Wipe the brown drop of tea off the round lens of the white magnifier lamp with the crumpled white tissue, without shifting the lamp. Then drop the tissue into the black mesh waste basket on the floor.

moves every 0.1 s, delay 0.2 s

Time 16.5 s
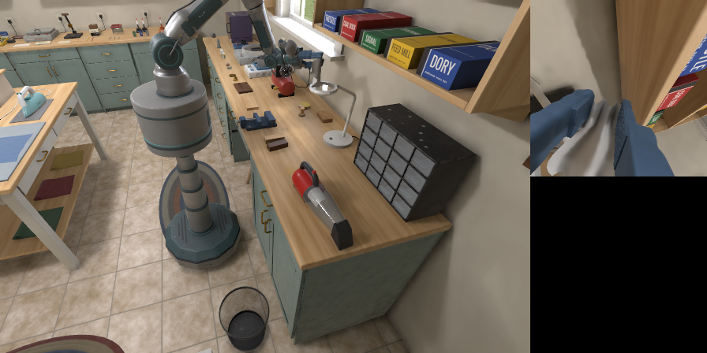C541 R568594571586482452461416463031e469523587

R484480493500500500500
R472483488502501501500
R470490482508501503500
R474497478514502506500
R477501474516502507500
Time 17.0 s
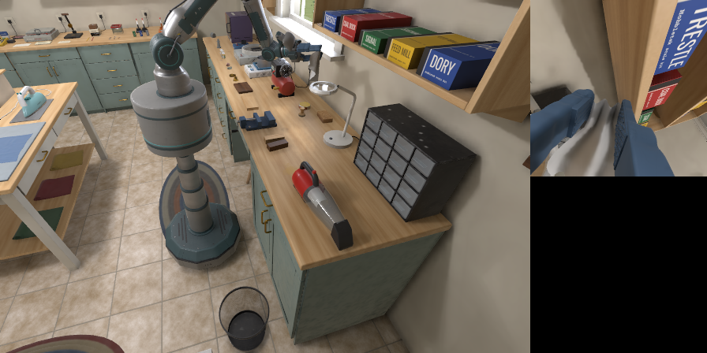C541 R565586568586483452462416462031e463515585

R478503473517502508500
R478503473518502508500
R477503474518502509500
R477503474518502509500
R477503474517502508500
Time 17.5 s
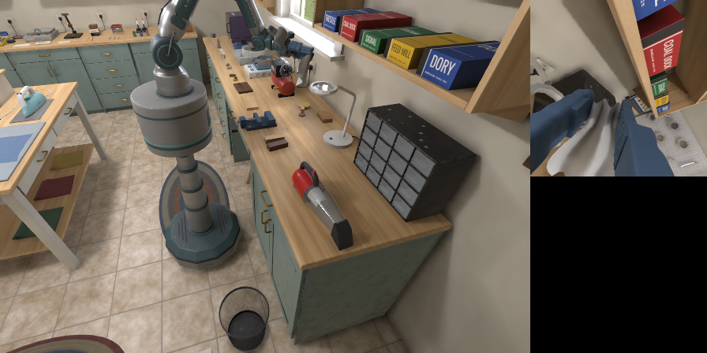C541 R552586553585510448471427438031e449500575

R477503474517502508500
R478502474517502509500
R479502476517502508500
R481502479515502507500
R485501485511502505500
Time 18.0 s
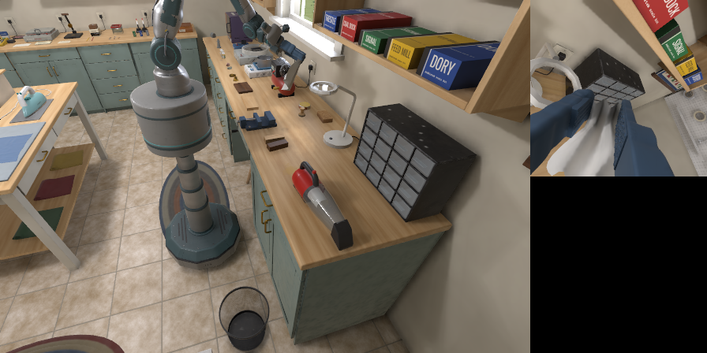C541 R541587539580538453479445419031e432489563

R490501491507501504500
R494501497
hold
R498500502500500500500
hold
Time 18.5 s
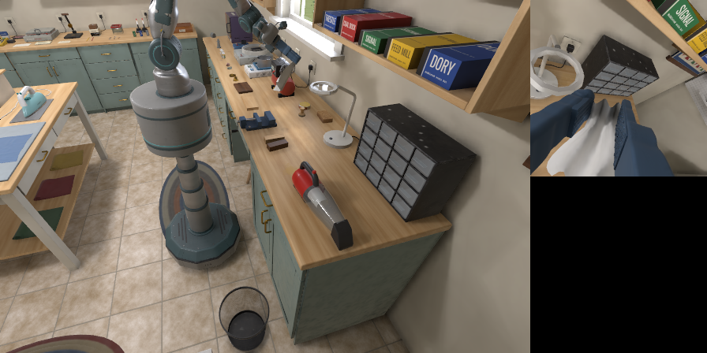C541 R535588533576550459481456412031e421485557

hold
R495501495500502500500
R491503486500503501500
R485507474500505502500
R480511464500508503500
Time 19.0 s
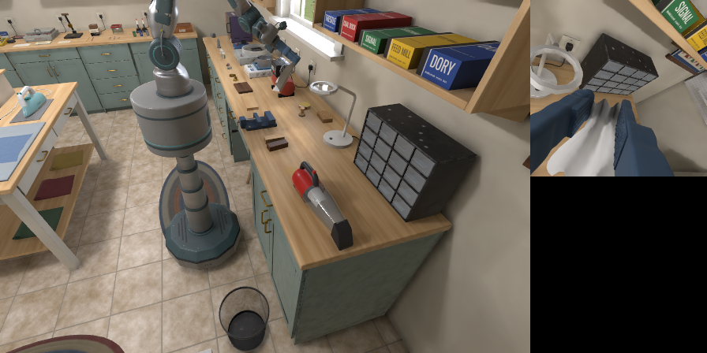C541 R534588531575551457480457412031e421485557

R476518457501511503500
R475523453502512504500
R475528452503512505500
R475530453503512505500
R476532454503512505500
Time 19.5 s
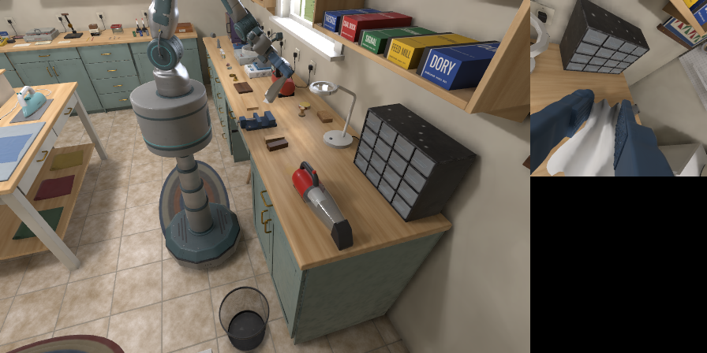C541 R524596510565556448469457415031e422485553

R477533455504513504500
R478535456504513504500
R478536457504512504500
R479538457505512504500
R479538458505512503500
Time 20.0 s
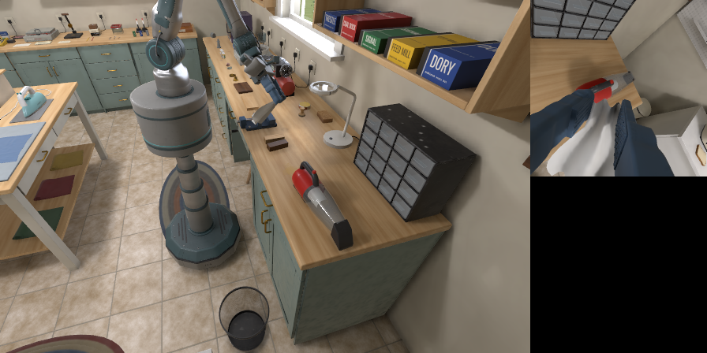C541 R513613486548564441455460420031e432489543

R480539458505512502500
R480539459504512502500
R480540460504512501500
R481540461505511500500
R481541461505511500500
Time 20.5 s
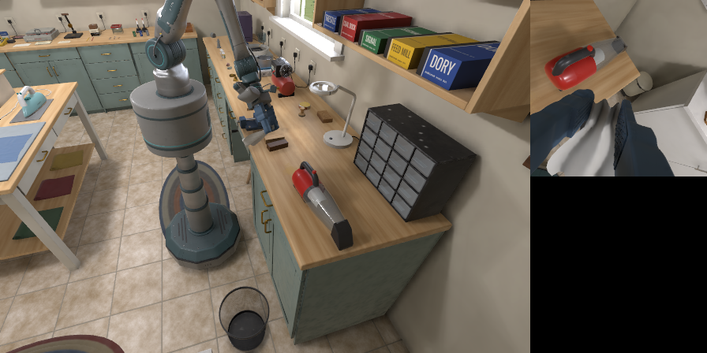C541 R503633464532572438440465428031e445499528

R481541461504511500500
R481542462504511499500
R482542462503510498500
R483542463503510498500
R483542463503510498500
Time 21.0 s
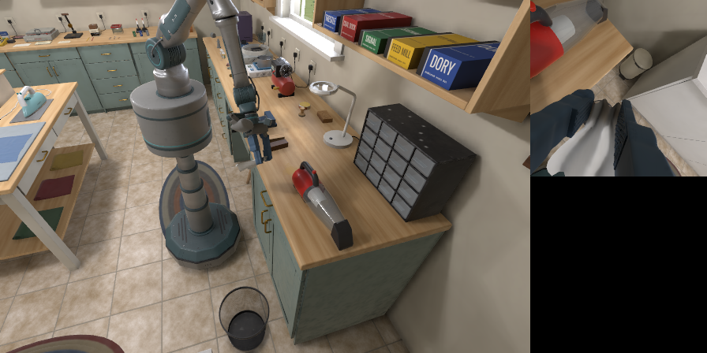C541 R495652445522576439428471437031e453514508

R483543464503510497500
R483544464502509497500
R484544465501509497500
R484544465501508496500
R485544466501508496500
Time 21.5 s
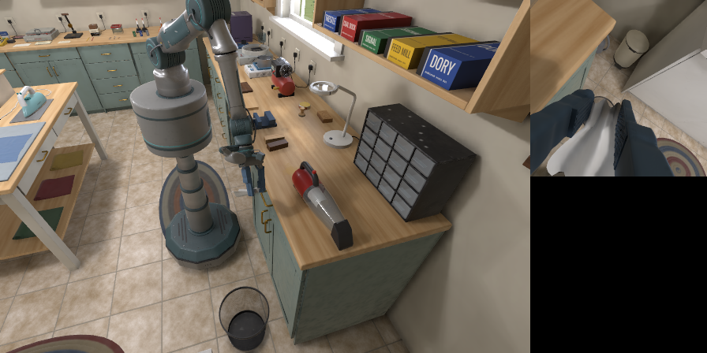C541 R486677423514579441416478451031e455533490

R485545466500508496500
R486545466499508495500
R485546467499507495500
R486547468498506495500
R487547470497506495500
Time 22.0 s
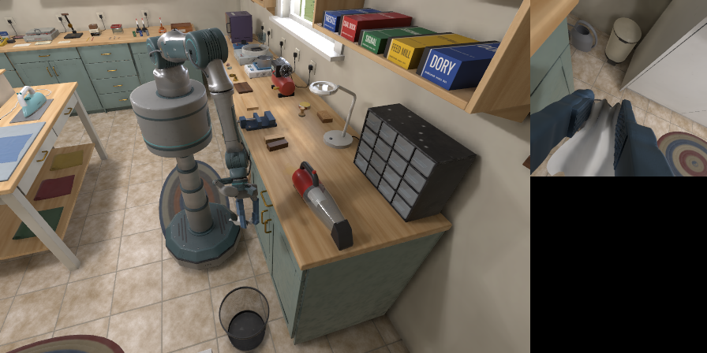C541 R480701404511579440408485464031e452557475

R487548471497506495500
R488548472496505495500
R488549474495505494500
R490549477494504494500
R491547482493503495500
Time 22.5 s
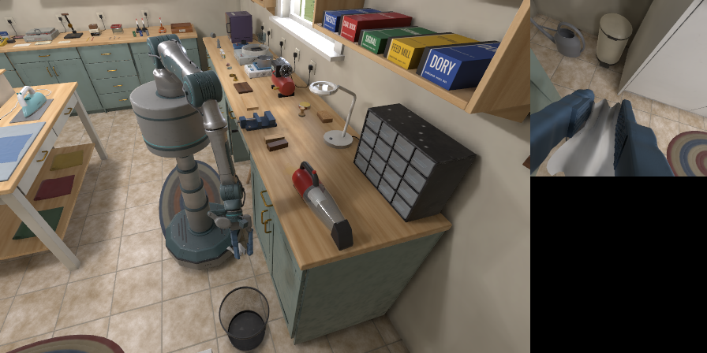C541 R473726388510576436404491475031e446586467

R494543488492502495500
R495532494493501496500
R496520497495500497500
R498507499
R497501502499500500500
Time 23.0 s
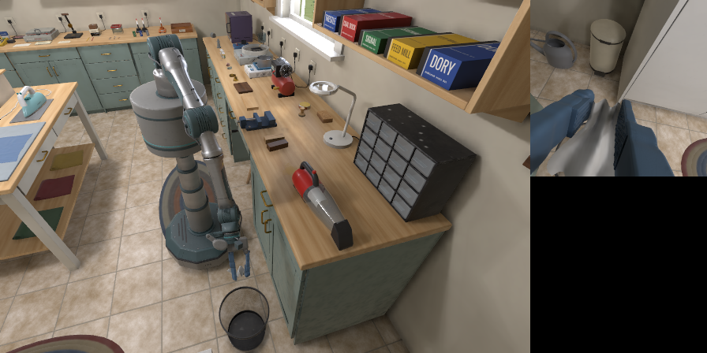C541 R470748380513568427402497480031e439619470

hold
hold
R497498503
R497500503
R496504503e496521506
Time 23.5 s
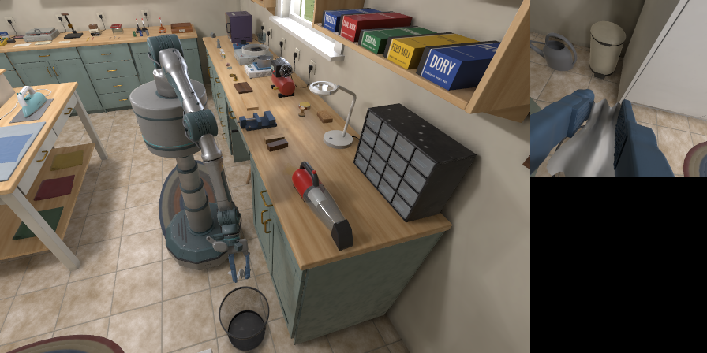C541 R471749379513567427402497480031e438623472

R496509503e496525505
R496513503e496529504
R496516503e496532505
R496520503e496537506
R496525503e495543508
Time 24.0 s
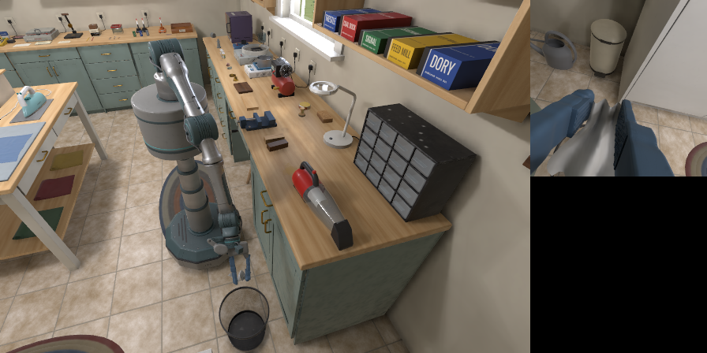C541 R471754379513567427402497480031e438628472

R496526503e494545509
R496523503e495541508
R496519503e496536506
R496518503e496534505
R496519503e496535505
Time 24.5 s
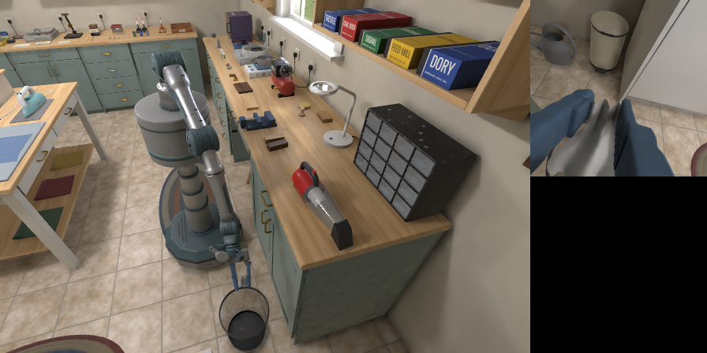C541 R471768379513567427402497480031e438642473

R496520504e496537506
R496519503e496536506
R496518503e496534505
R496519503e496535505
R496519503e496535505
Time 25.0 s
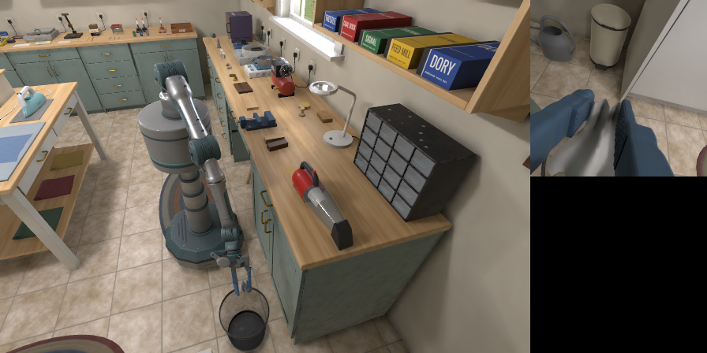C541 R471778379513567427402497480031e438653473

R496520503e496536506
R496519503e496535505
R497519503e496534505
R497519503e497534505
R496521503e496536505
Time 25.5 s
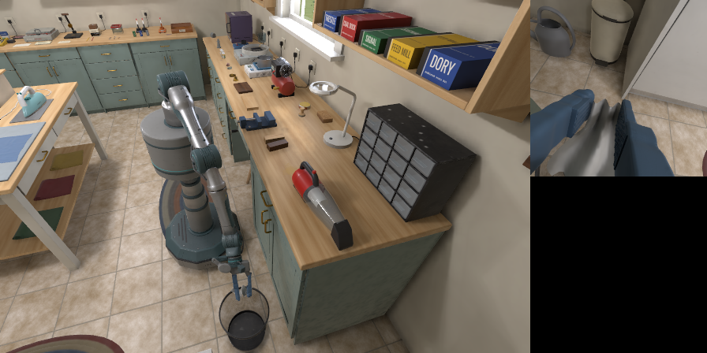C541 R471790379513567427402497480031e437664473

R496522503e495538506
R496520503e496535505
R497520503e496535506
R497519503e496534505
R496519504e496533505
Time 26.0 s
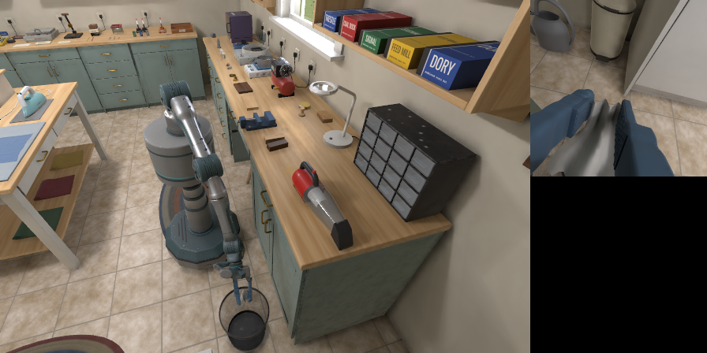C541 R471801379513567427402497480031e437676473

R496518503e496533505
R496519503e496533505
R497520503e496534505
R497520503e496534505
R497518502e497532504
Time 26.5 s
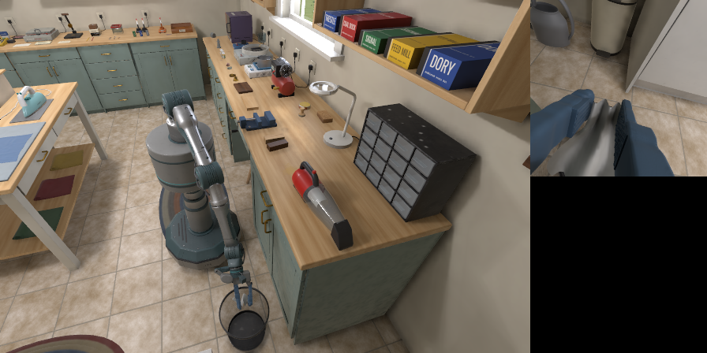C541 R471813379513567427402497480031e437687473

R497515503e498526501
R497510503e498522501
R497506503e497519503
hold
hold
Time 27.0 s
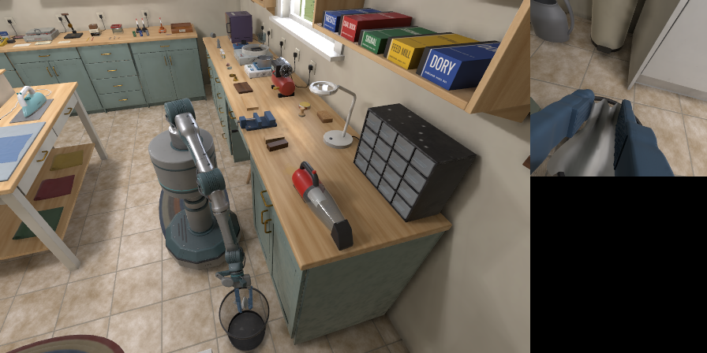C541 R471821379513567427402497480031e438696472

hold
R496499502500500500540
R497499502500500500540
R497499502500500500540
R497499503500500500540
